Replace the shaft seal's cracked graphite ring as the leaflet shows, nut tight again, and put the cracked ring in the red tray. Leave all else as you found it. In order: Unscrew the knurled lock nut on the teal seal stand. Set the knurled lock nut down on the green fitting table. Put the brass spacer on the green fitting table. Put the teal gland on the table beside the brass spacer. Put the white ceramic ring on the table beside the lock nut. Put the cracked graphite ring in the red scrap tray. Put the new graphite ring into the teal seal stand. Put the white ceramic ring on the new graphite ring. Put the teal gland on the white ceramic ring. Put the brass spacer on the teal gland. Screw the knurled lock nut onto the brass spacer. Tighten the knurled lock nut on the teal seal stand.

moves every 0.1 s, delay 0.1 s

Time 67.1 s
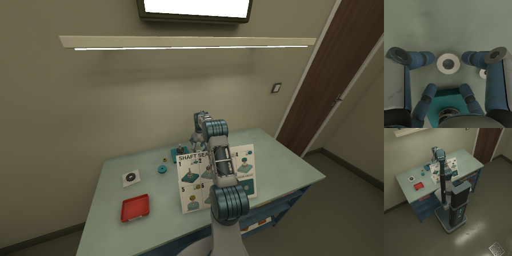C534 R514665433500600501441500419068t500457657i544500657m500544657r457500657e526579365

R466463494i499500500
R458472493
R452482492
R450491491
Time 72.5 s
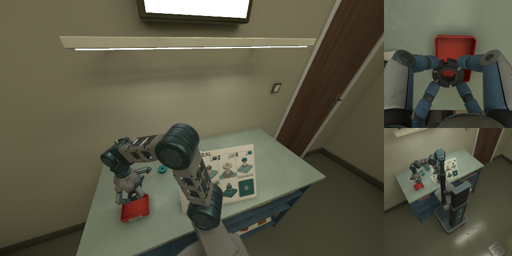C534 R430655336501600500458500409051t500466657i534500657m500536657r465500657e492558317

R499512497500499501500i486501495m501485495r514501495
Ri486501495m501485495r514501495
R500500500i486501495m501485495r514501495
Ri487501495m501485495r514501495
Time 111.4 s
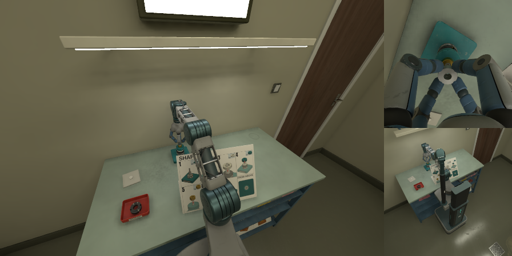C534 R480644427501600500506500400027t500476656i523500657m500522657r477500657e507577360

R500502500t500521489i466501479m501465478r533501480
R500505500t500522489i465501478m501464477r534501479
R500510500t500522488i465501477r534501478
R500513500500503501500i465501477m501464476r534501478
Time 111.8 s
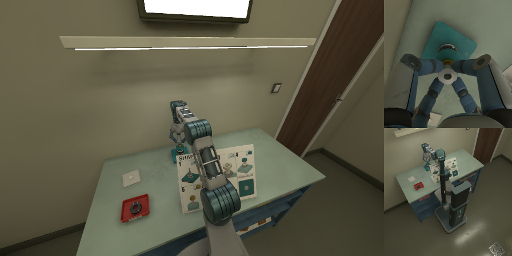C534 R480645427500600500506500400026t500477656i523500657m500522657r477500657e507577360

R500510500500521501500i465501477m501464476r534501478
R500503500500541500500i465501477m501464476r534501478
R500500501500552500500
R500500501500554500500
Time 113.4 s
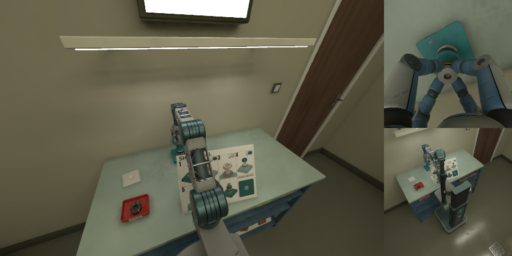C534 R480649427500600501448499585026t500477656i523500657m500522657r477500657e501576358

R500500499500554500500i465501477m501464477r534501478
R500500499500553500500i465501477m501464477r534501478
R500500499500553500500i465501477m501464477r534501478
R500500499499553500500i465501477m501464477r534501478
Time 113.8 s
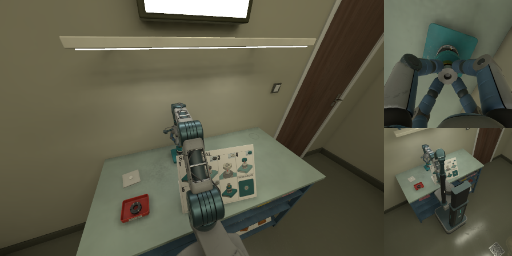C534 R480649427500600500524500597026t500477656i522500657m500522657r477500657e499577358

R500500499500553500500i465501477m501464477r534501478
R500500500500553500500i464501477m501464477r534501478
R500500500500553500500i465501477m502464477r534501478
R500500500500553500500i465501477m502464477r534501478
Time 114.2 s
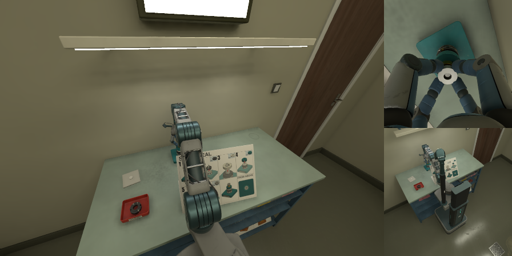C534 R480649427500600500586500552026t500477657i522500657m500522657r477500657e498578357

R500500500500553500500i465501477m502464477r534501478
R500500500500550500500i465501477m502464477r534501478
R500500500500532500500i465501477m502464477r534501478
Ri465501477m502464477r534501478
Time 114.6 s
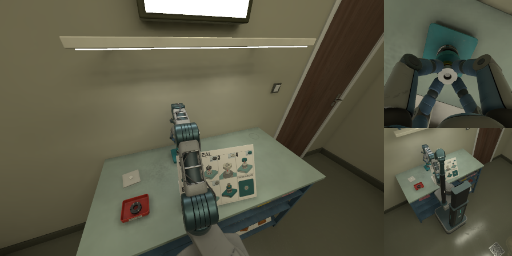C534 R480649427500600500598500478026t500477657i522500657m500522657r477500657e496579357

Ri465501477m502464477r534501478
Ri465501477m502464477r534501478
Ri465501477m502464477r534501478
Rt500511495i481501490m501481490r518501491
Rt500499500i499500500m500499500r501500500
Rt500498500i502500500m500502500r498500500
Rt500496500i504500500m500504500r496500500
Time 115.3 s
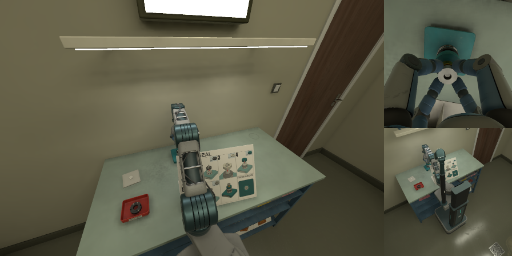C534 R480649427500600500595500468028t500476657i523500657m500523657r476500657e496579357

R500501500500487500500t500495500i506500500m500507500r495500500
R500501500500466500500t500495501i507500500m500508500r494500500
R500500500500452500500t500497501i504500500m500505500r496500500
R500499500500447501500m500502500e502500501
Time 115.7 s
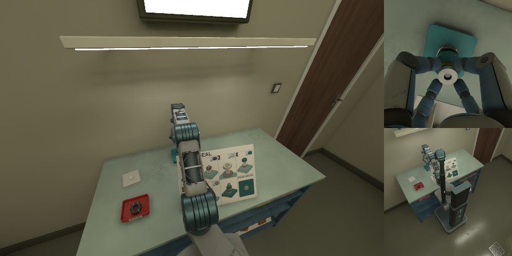C534 R480649427500600500600500490040t500470657i529500658m500529658r471500657e496578357

R500499500500447501500
R499500500500447500500
R500500500500446500500
R501500500500446500500
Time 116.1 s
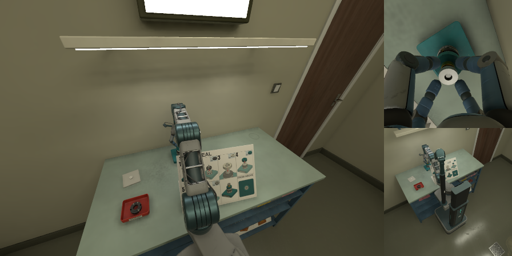C534 R480649427500600500578500563044t500469658i531500657m500531658r469500657e497578357

R500500500500447500500
R500500500500447500500
R500500500500446500500
R501499500500446500500
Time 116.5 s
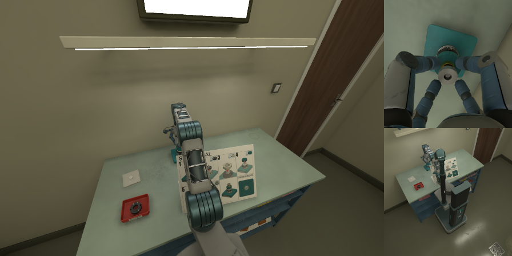C534 R480649427500600500510500600044t500469658i531500657m500531658r469500657e499577358

R500499500500447500500
R500500500500447499500
R500500500500446499500
R500500499500446500500
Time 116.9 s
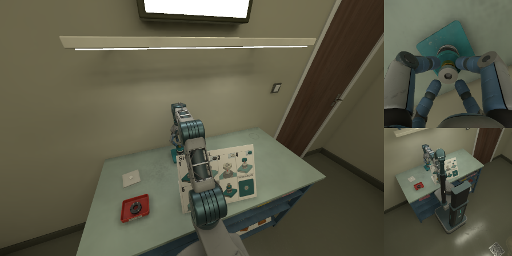C534 R480649427500600500436500577044t500469658i531500657m500531658r469500657e501576358

R500500500500447500500
R500500500500447500500
R500500500500446500500
R500499500500446500500
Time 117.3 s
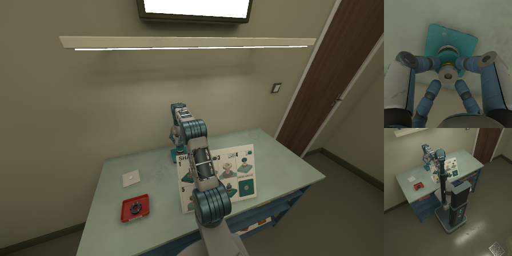C534 R480649427500600500400500509044t500469658i531500657m500531658r469500657e503576359

R500499500500459500500
R500500500500480500500
hold
hold
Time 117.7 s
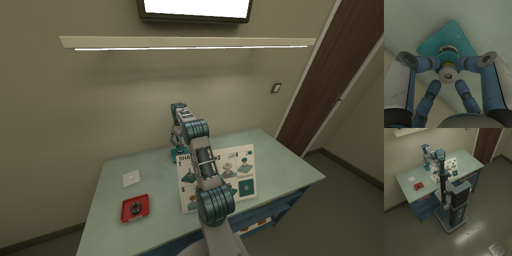C534 R480649427500600500412500453044t500469658i531500657m500531658r469500657e505577360

Rt500506500i495500500m500495500r504500500
hold
Rt500506500i495500500m500495500r504500500
Rt500506500i495500500m500495500r504500500
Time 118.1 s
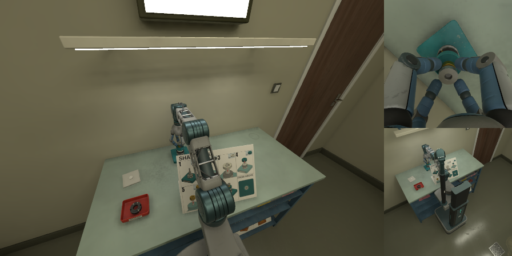C534 R480649427500600500412500453036t500473658i528500657m500528658r471500657e505577360

R500500500500501500500t500506500i495500500m500495500r504500500
Rt500501499i498500500m500499500r504500500
R499500500500501500500t500500499i500500499r502500500
R499500500500504500500t500512495i485500493m500484493r513500494
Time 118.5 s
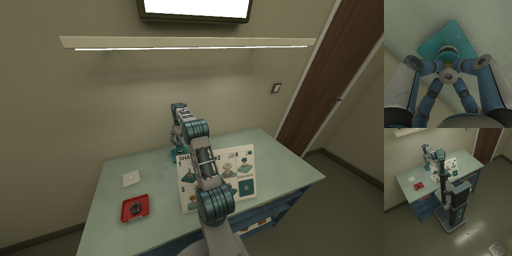C534 R480649427500600500411500454030t500477659i525500658m500526658r475500658e505577360

R500500500500522500500t500521490i472500485m500471485r525500486
R500500499500542500500t500527485i463500477m500463477r534500478
R500500500500552500500
R499500500500553500500m500464477
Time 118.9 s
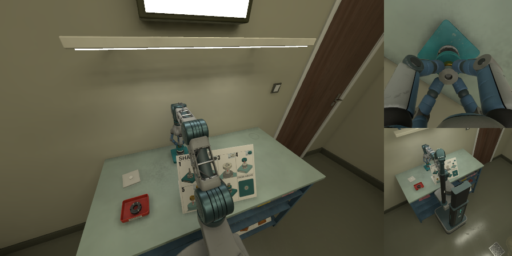C534 R480649427500600500401500484027t500478657i523500657m500524658r477500656e504576359

R499499500500554500500t500525486
R499499500500554500500
R499499500500553500500
R500499501500553500500
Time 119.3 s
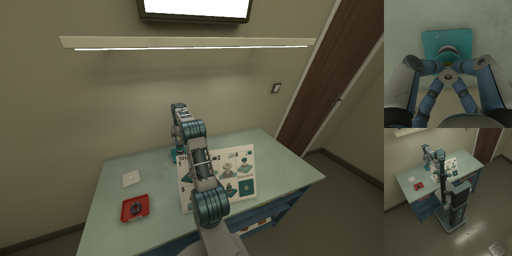C534 R480649427500600500419500558026t500478657i523500657m500524657r477500656e502576359

R500499501500554500500
R500499501500554500500
R500499501500554500500
R500499501500553500500
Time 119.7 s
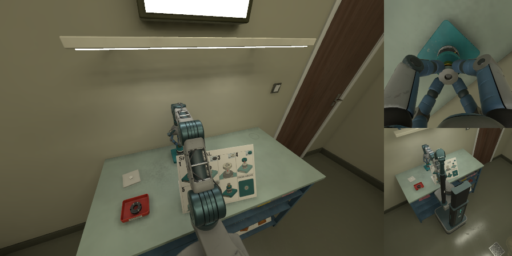C534 R480649427500600500484500599026t500478657i523500657m500524657r477500656e500577358

R500499501500553500500
R500499501501554500500
R500499501501554500500
R500499501500554500500
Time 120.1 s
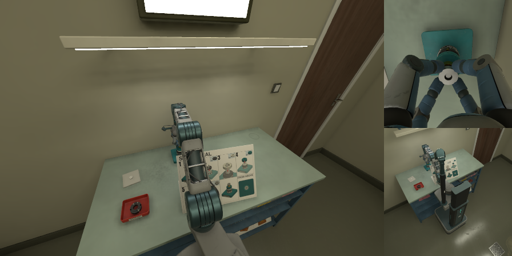C534 R480649427500600500559500581026t500478657i523500657m500524657r477500656e498577357

R501499501500553500500
R501499500500553500500
R501499500500554500500
R501499500500550500500
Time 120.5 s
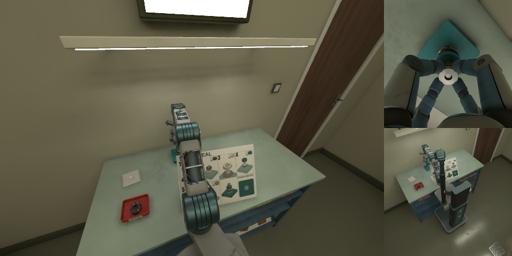C534 R480649427500600500599500516026t500478657i523500657m500524657r477500656e497578357

R501499500500532500500
R501499500500512500500
hold
hold
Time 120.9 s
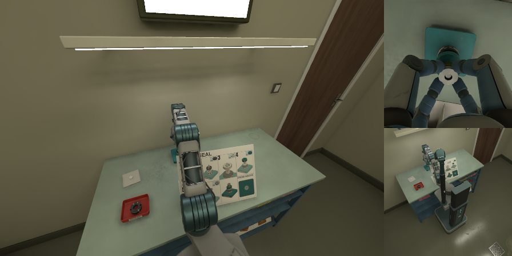C534 R480649427500600500595500468026t500478657i523500657m500524657r477500656e496579357

Rt500513494i481500491m500480490r518500491
Rt500499500i499500500m500499500r499500500
R501499500500499500500t500498500i502500500m500502500r498500500
R501500500500495500500t500496500i504500500m500504500r496500500
R500500500500478500500t500493499i507500499m500507499r493500499
R500500500500458500500t500493499r493500500
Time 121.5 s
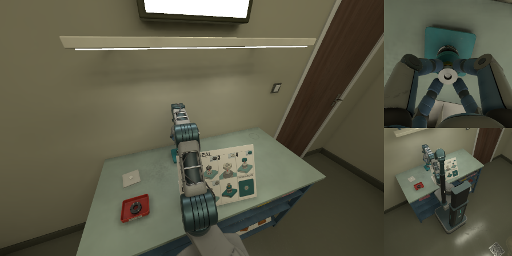C534 R480649427500600500596500471032t500475658i525500657m500526658r474500657e496579357

R500500499500448500500t500496500i504500500m500503500r497500501
R500500499500446500500
R500500500500446500500
R500500500500447500500
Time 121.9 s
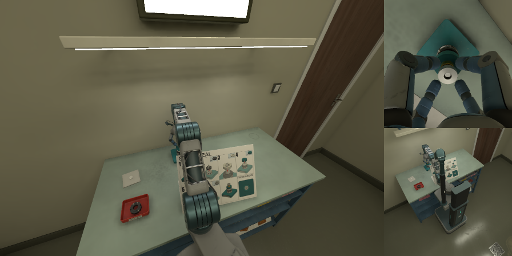C534 R480649427500600500592500538044t500469657i531500657m500531657r469500657e497578357

R500500500500447500500
R500500500500446500500
R500500500499446500500e501502502
R500500500500447500500
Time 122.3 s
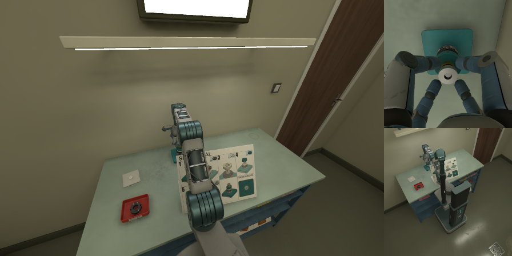C534 R480649427500600500538500593043t500469657i531500657m500531658r469500658e499577358

R499500500500447500500
R501499500500447500500
R501500500500446500500
R500500500500446500500
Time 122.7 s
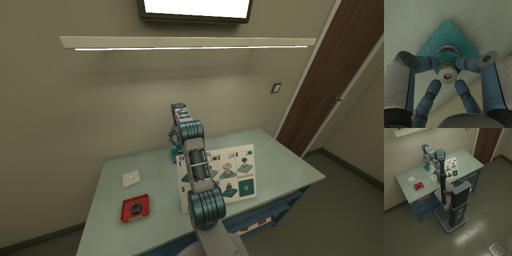C534 R480649427500600500461500592043t500469657i531500657m500531658r469500658e501577358

R499499500500447500500
R500500500500447500500
R500500500500446500500
R500500500500446500500
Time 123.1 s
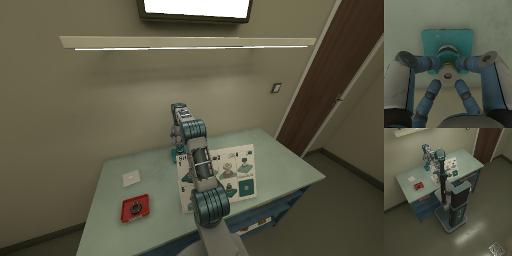C534 R480649427500600500407500537043t500469657i531500657m500531658r469500658e503576359

R500500500500447500500
R500500500500450500500
R500500500500468500500
hold
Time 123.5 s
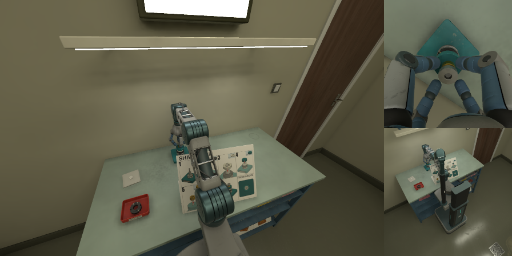C534 R480649427500600500408500462043t500469657i531500657m500531658r469500658e505577360

hold
hold
Rt500505500i496500500m500495500r505500500
hold
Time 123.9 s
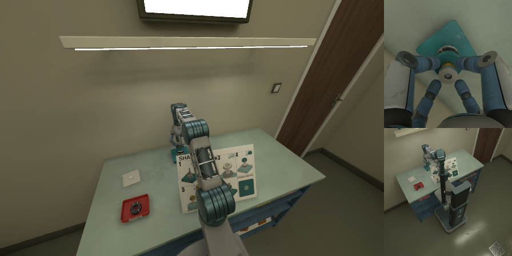C534 R480649427500600500412500453043t500469657i531500657m500531658r469500658e505577360

Rt500505500i496500500m500495500r505500500
R500499500501501500500t500505500i496500500m500495500r505500500
Rt500505500i496500500m500495500r505500500
R501500499500501500500t500501500i495500500m500499500r505500500
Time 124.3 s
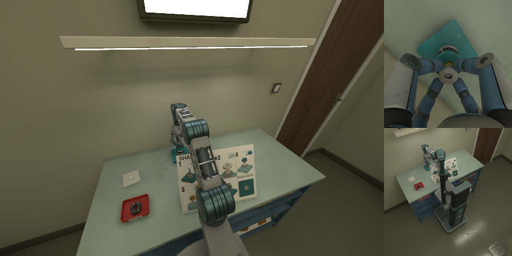C534 R480649427500600500411500454031t500475658i526500657m500525658r475500658e505577360

Rt500505497i493500497m500492496r508500496
R500500500500504500500t500514493i480500490m500478489r521500489
R500500500500522500500t500522488i468500481m500466480r533500479
R500499500500542500500t500524487i466500478m500464477r535500477
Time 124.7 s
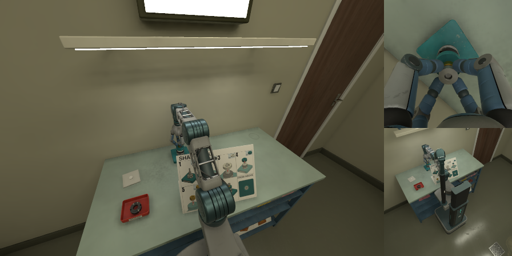C534 R480649427500600500409500459028t500477657i524500657m500524657r477500657e505576360

R500499500500552500500i467500479
R500499500500554500500t500522488
R500499500500554500500
R500499500500553500500
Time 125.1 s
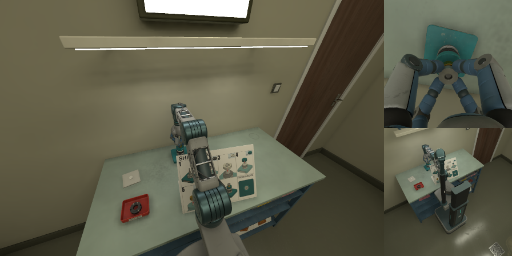C534 R480649427500600500405500533026t500477656i523500657m500523657r478500657e503576359

R500499500500553500500
R500499500500554500500
R500499500500554500500
R500499500500553500500
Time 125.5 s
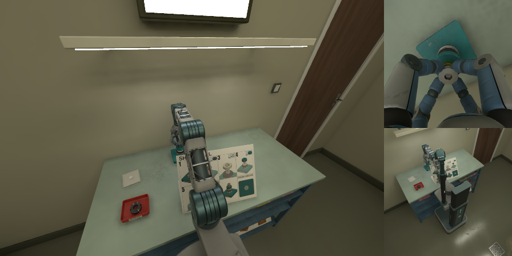C534 R480649427500600500456500590026t500477656i523500657m500523657r478500657e501576358

R500499500500553500500
R500499500500554500500
R500499500500554500500
R500499500500553500500
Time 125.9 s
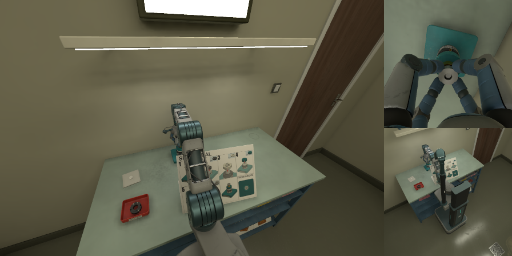C534 R480649427500600500533500594026t500477656i523500657m500523657r478500657e499577358

R500499500500553500500
R500499500500554500500
R500499501500554500500
R500499501500553500500
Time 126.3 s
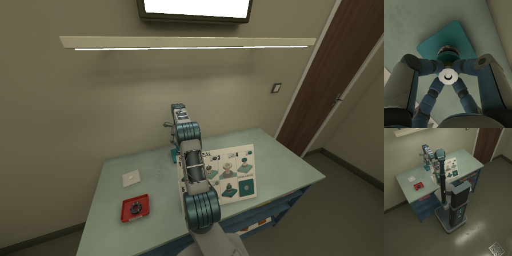C534 R480649427500600500590500543026t500477656i523500657m500523657r478500657e497578357

R500499500501553500500
R501499500501550500500
R501499500500532500500
R501499500500512500500
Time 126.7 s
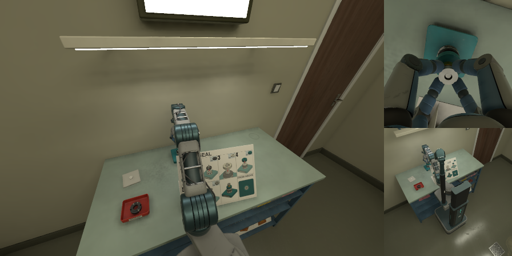C534 R480649427500600500596500472026t500477656i523500656m500523657r478500657e496579357

R501499500500502500500
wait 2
Rt500511495i482500491m500481491r519500491
Rt500501500i501500500m500499500r501500500
R501499500500499500500t500498500i502500500m500502500r498500500
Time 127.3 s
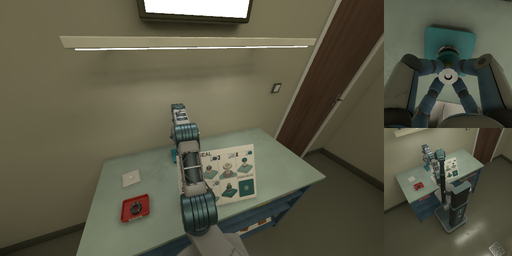C534 R480649427500600500595500468027t500477657i524500657m500523657r477500657e496579357

R500499500500495500500t500496500i504500500m500504500r496500500
R500500500500478500500t500495499i505500499m500506499r494500499
R500500500500458500500t500494500i505500500m500506499r493500499
R500500500500448500500t500497501m500504500r496500500
